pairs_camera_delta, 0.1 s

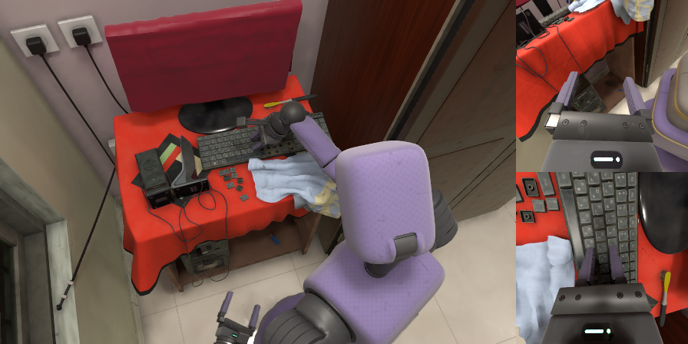R -7 -83 1181, -52 33 79, -22 -94 25, 22. L -37 322 1038, 29 -77 56, 84 49 24, 68. Camera 1786, 2 -47 -88

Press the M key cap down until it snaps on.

R: position x=+0 y=+5 z=+7 rotation rx=-0.2 ry=+0.6 rz=-0.3 grip=+1 | L: position x=+0 y=+0 z=+0 rotation rx=-0.1 ry=+0.0 rz=+0.0
